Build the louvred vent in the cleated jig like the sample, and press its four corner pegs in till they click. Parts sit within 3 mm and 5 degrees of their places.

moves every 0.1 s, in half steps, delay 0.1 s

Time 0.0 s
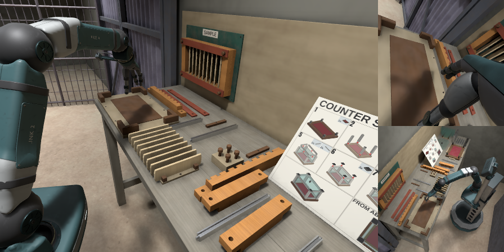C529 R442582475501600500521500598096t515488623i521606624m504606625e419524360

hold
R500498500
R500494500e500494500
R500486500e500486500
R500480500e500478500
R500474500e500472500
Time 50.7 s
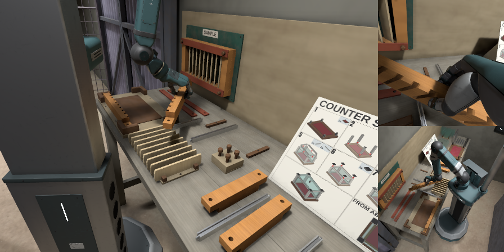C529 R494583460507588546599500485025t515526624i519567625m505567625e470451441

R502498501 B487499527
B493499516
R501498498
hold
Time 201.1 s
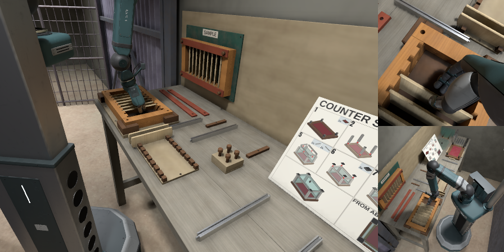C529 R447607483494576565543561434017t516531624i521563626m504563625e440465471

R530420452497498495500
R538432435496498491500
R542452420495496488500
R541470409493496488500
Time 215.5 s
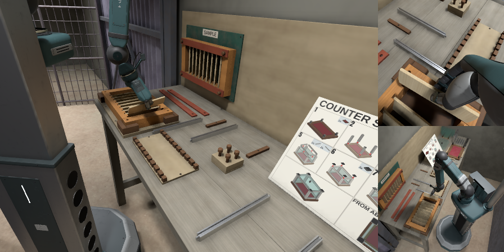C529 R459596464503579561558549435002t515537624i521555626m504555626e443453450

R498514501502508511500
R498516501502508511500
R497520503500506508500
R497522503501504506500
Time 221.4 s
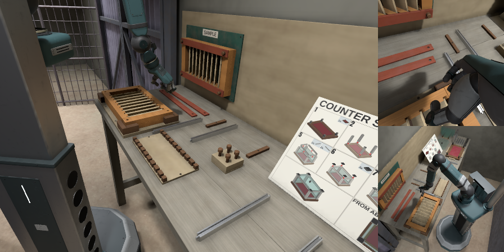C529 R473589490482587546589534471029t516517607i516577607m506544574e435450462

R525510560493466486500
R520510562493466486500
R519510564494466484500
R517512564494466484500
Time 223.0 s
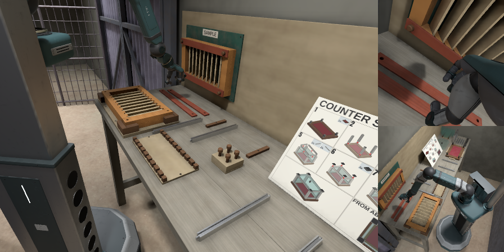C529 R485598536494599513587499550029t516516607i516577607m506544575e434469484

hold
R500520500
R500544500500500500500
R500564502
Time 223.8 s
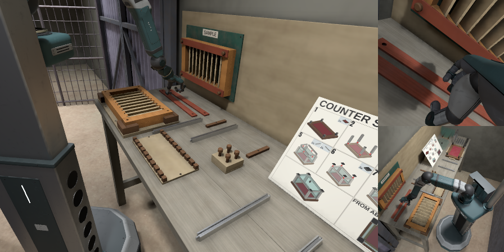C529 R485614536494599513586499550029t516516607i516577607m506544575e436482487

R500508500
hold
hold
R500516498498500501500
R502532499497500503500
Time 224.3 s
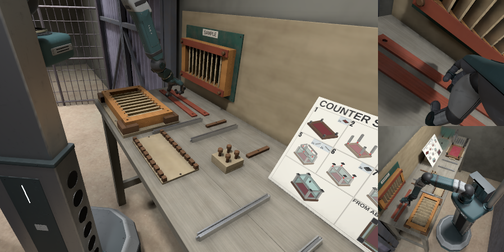C529 R485616536494599514586498550029t516516607i516577607m506544575e437485487

R502542499497500503500
R500540498498500501500
R495530497
R489514493500500500500
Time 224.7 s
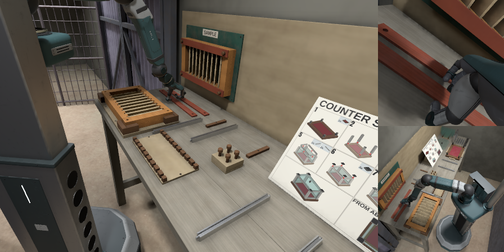C529 R485624536492599511586501550029t516516607i516577607m506544575e438492488

R485504492
R484502490
R485500492
R491502496
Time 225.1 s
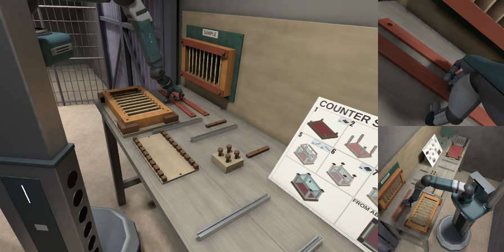C529 R483626535492599512586501550029t516516607i516578607m506544575e437493488

R498504500
R505504503
R505502503
hold
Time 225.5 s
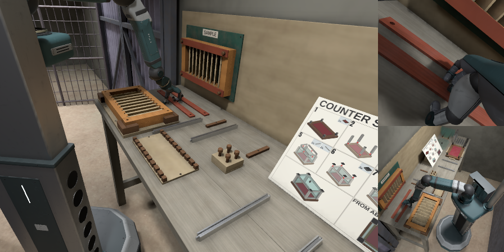C529 R482626534492599512586501550029t516516607i516578607m506544575e437493488

hold
Rt501505499i501495500
hold
Rt500505500i500495500
Rt500503500i500495500
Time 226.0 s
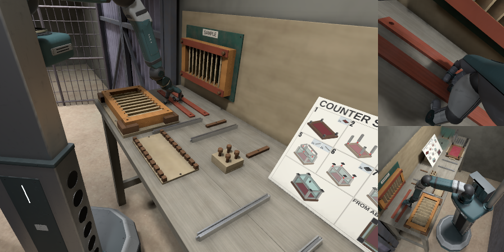C529 R482626534492599511586501550024t516520606i517574607m506544575e437493488

Ri500495500
Ri501495500
Rt501501500i501495500
Rt501503500i501495500
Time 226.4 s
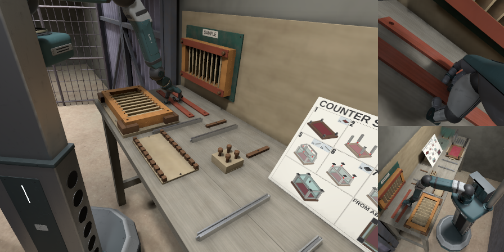C529 R482626534492599512586501550018t516523606i517569607m506544575e437494488

Rt500500499i500499500
Rt500502499i500498499m500500498
Rt500504499i500497498m500500497
Rm500500497
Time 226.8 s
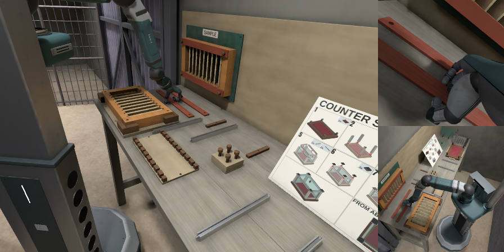C529 R482626534492599512586501550017t517523606i518567608m506544574e437494488

R500490500t500504499i501495499m500500497
R500474500m500500497
R502450500m500500497
R500428500m500500497
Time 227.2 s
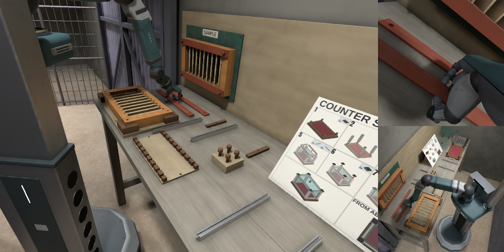C529 R482624534492599512586501550016t517525607i518567608m506544570e437491488

R498412500
R493406496m500500497
R475414484
R450434469500498502500m500500497
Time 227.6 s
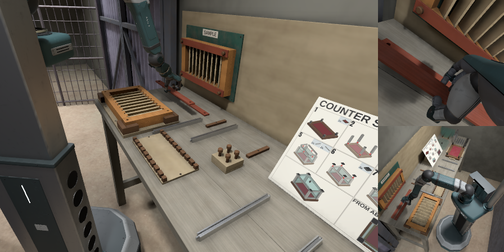C529 R482607534492599512586501550016t517525607i518567608m506544567e435475486

R430460456
R420482450500496500500
R420494448m500501499
R427498451
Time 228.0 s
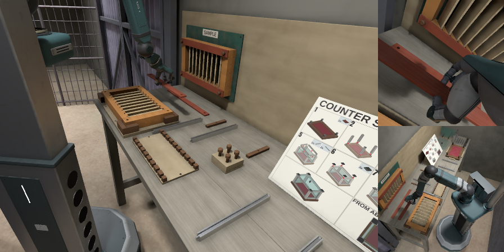C529 R469597525492599512586501552016t517525607i518567608m506544564e430462483

R442500461500498502500
R460500472
R475500484
R489500493
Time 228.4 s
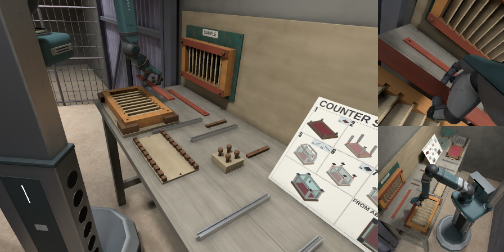C529 R456597517491599512585501553016t517525607i518567608m506545563e428458482

hold
hold
hold
hold
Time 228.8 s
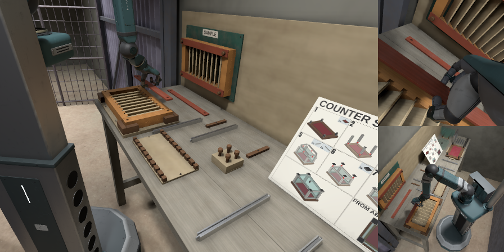C529 R455597516491599512585501553016t517525607i518567608m506545563e428458483

R500520500
R500542500
R498558500
R500558502
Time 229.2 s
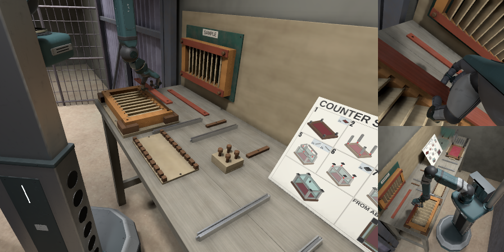C529 R455603516491599511585502553016t517525607i518567608m506545563e429462484

R498542500
R500524500
R500510500
hold
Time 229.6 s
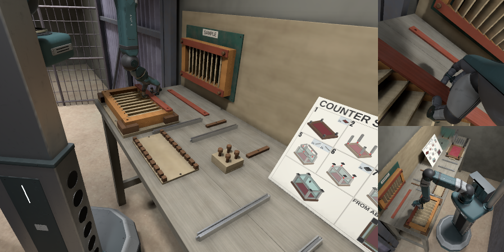C529 R455611516491599512585502553016t517525607i518567608m506545563e432471487

hold
Rt499502499i500496498
Rt500501500i500498500
Rt500499500i500501500
Rt500496500i500503500
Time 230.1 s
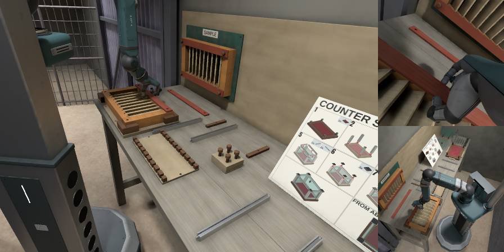C529 R455611516491599512585501553016t517525607i517568609m506545563e432471487

Rt500494499i500505499
Rt498491500i499510499m500499505
Rt499495500i499507499m500498507
Rm500499507
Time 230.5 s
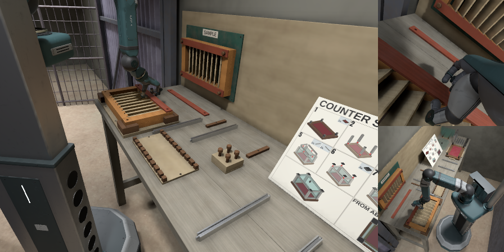C529 R455611516491599512585501553028t516517607i517576608m506544566e432471487

R500498500m500500506
R500480500
R502458500
R503430503m500500501
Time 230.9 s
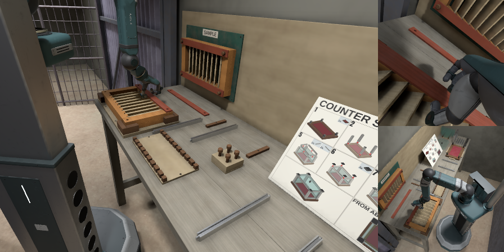C529 R455608516491599512585502553029t516516607i516578607m506543573e431470486

R511418507m500500501
R539436524500500498500
R570468544499500496500
R590494555499500496500
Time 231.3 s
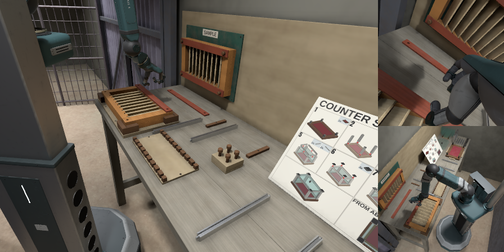C529 R460594519492599512585500553029t516516607i516578607m506543574e427457482

R594508554499500494500
R595512550499500494500
R595512548499500494500
R592510543499500494500
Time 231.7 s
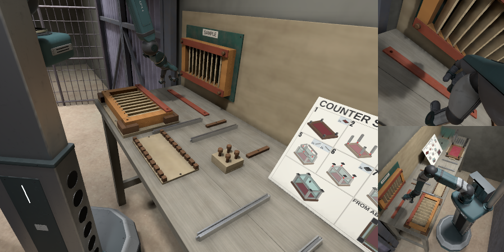C529 R480596531495599511585498553029t516516607i516578607m506543574e431463482

R584510537501500494500
R562508525
R541506516501500496500
R523502508
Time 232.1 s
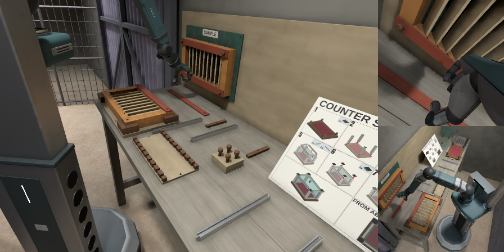C529 R495598538498599511585496553029t516516607i516578607m506543574e436473483

hold
hold
hold
R502520500
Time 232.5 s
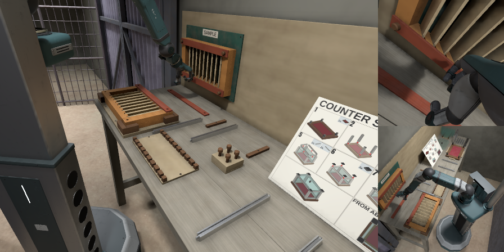C529 R497598538499599511585495553029t516516607i516578607m506543574e437475483

R504542501
R505566503
R507574504
R503564503
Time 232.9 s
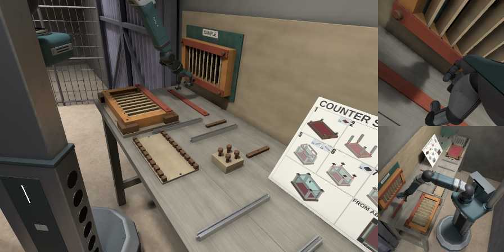C529 R498608539499599511585495553029t516516607i516578607m506543574e438482484

R504544501
R502522500
hold
R500500500
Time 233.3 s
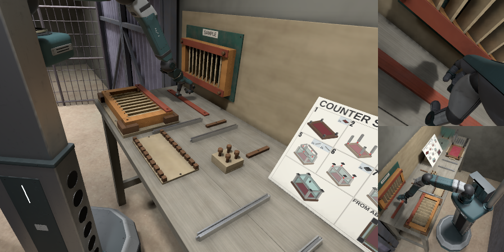C529 R499616539499599511585495553029t516516607i516578607m506543574e439492485

hold
R500502500
R504514501
R506528501
R508540502
R507544504500500500500
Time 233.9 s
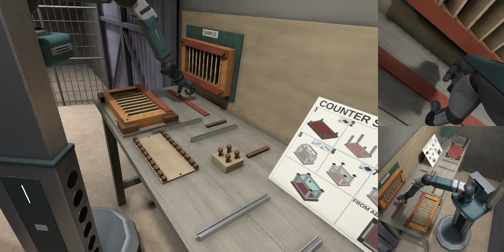C529 R500619539499599511585495553029t516516607i516578607m506543574e440495485

R504534501
R500522500
hold
hold
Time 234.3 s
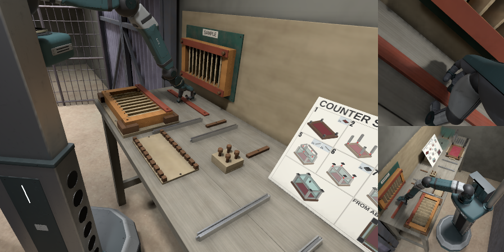C529 R501626540499599511585495553029t516516607i516578607m506543574e440502485

hold
Rt500505500i500495500
hold
R500504500t501505500i501495500
Ri501495500
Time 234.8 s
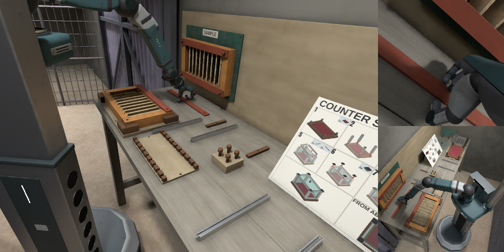C529 R501626540499599511585495553024t516519607i516574607m506543574e440503485

Rt501503500i501495500
Ri500495500
Rt500502500i500495500
Rt500504500i500495500
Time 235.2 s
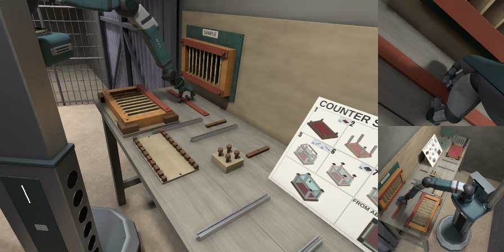C529 R501626540499599511585495553018t517522606i517568607m506543574e440503485

Rt500501500i500499500
Rt500502499i500498499m500500498
R500500500t500503499i500497498m500500497
R498482500i501497498m500500497
R496458499t500504499i501495498m500500497
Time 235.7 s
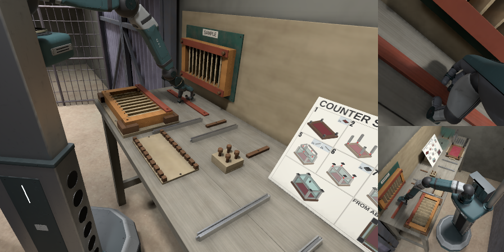C529 R501626540499599511585495553016t517524606i517567608m506543572e440503485

R493428496m500500497
R490408489m500500497
R491400477500502500500m500500497
R495404460500506502500
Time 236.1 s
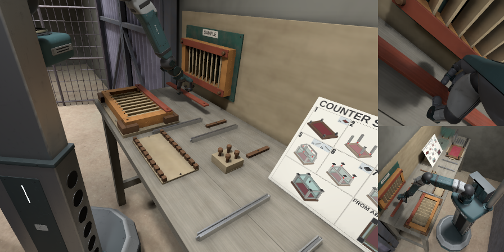C529 R499610538500599511585494553016t517525607i517567608m506543568e439489485

R502430433500510502500m500500497
R509460405500516502500
R510484391500518500500
R509494387500518500500m500501498
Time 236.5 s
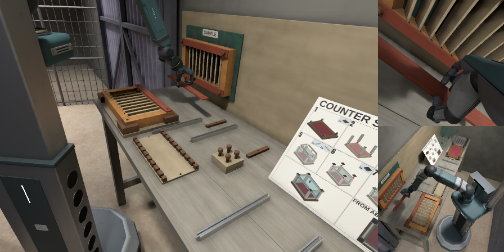C529 R500598523500599511589495545016t517525607i517567608m506543565e439472478

R503500386500518500500
R499500385500520502500
R495498386500520502500
R491498385500520500500
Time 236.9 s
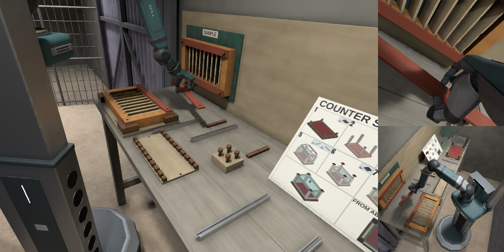C529 R500597499502599512595495532016t517525607i517567608m506544563e443466467

R484500387498520500500
R480500386498520501500
R474500387500520502500
R469498390500522500500
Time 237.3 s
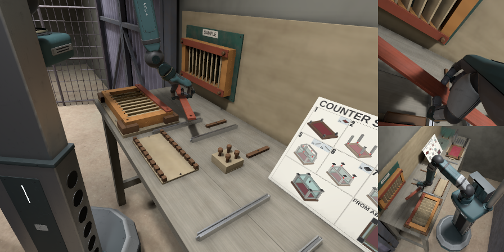C529 R496597476503599511598495518016t517525607i517567608m506544563e446462456

R462500392500522500500
R458500395500522500500
R451498396500522500500
R446498398498522500500
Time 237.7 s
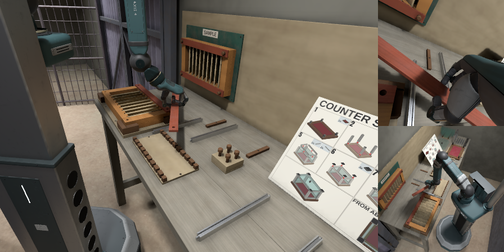C529 R488597454505599511600494501016t517525607i517567608m506544563e447459444

R444500408500522502500
R448500419500520502500
R457500438500516500500
R469500458498510500500
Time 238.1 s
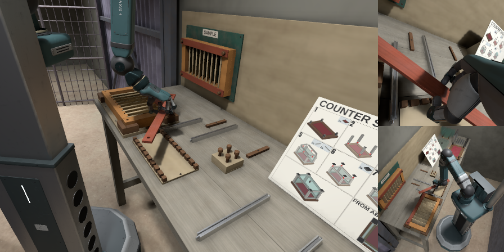C529 R477597436507599510599495486016t517525607i517567608m506544563e448458432

R485500478
R496500493500502502500
hold
hold
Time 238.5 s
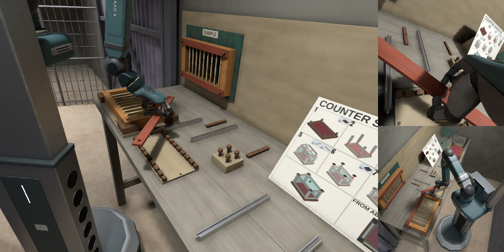C529 R474597432507599509598495482016t517525607i517567608m506544563e448458428

R500498498 B500500501
B494500505
B482500512
R499500498 B468500516
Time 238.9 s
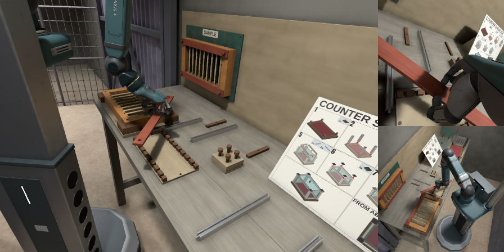C529 R473597433506599509599495485016t517525607i517567608m506544563e447458428

B456500517
B446500523
B440500529
B437500532
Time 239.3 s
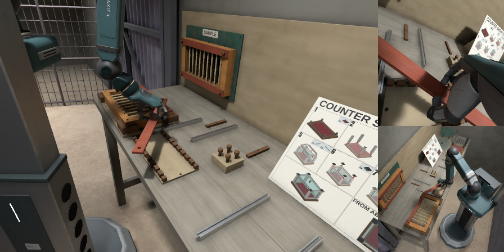C529 R471597421505599510600495493016t517525607i517567608m506544563e446458417

B437500534
B440500534
B446500533
B455500528
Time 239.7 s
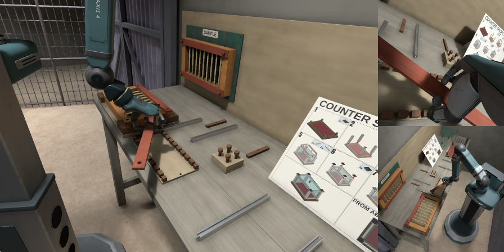C529 R470597405504599511600495503016t517525607i517567608m506544563e445458398

B466501522
B479501514
B492501509
B507501513
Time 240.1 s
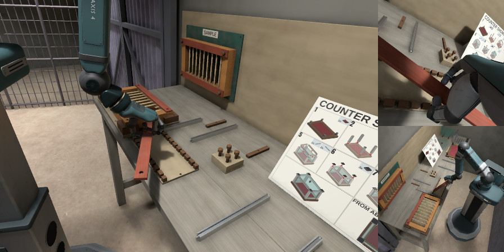C529 R470597397504599511600495509016t517525607i517567608m506544563e446458388

B521502525
B534503541
B545504553
R499500502 B555504561
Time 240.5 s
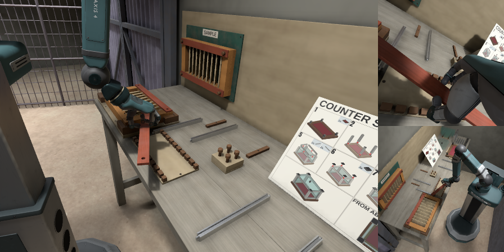C529 R464597416503599511598495517016t517525607i517567608m506544563e442458400

R498500503 B561505567
B564505571
B562505570
B559505566
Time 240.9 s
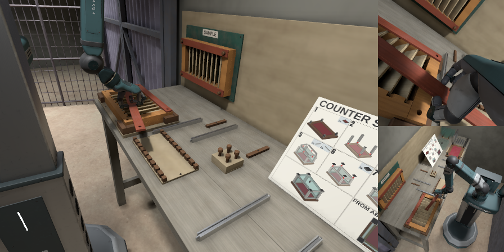C529 R442597458500599511593495537016t517525607i517567608m506544563e425458436

B552504558
B543503546
B531502532
R502498496 B517502518
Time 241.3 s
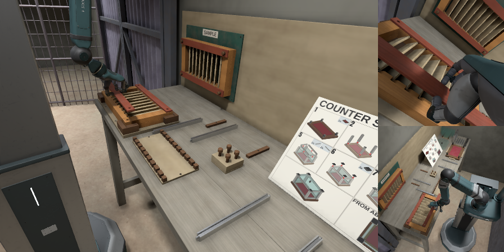C529 R419597488499599511585495552016t517525607i517567608m506544563e404458465

hold
hold
R502500499
hold
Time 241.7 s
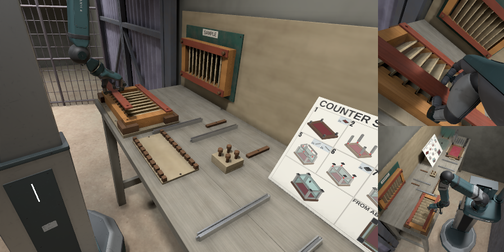C529 R417597490498599511585495553016t517525607i517567608m506544563e400458470

hold
hold
hold
hold
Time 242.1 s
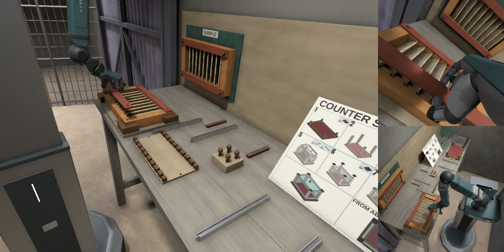C529 R416597490498599511584495554016t517525607i517567608m506544563e399458470

Rt500503498i501495499m500501499
hold
R500502500 B500500500
R497518499
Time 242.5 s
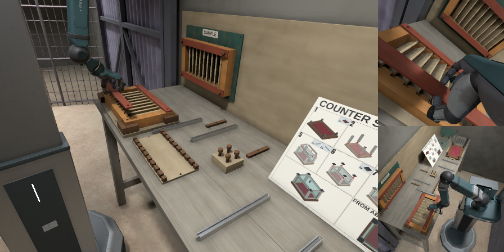C529 R416597490498599511584495554016t517525607i518568608m506545562e399458470

R493538500499500503500
R491554501
R491558501499500503500
R493544500
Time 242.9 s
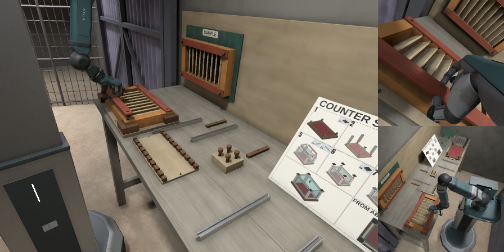C529 R415606490497599511584497554016t517525607i518568608m506545562e402465473

R497526499
R500512500
hold
hold
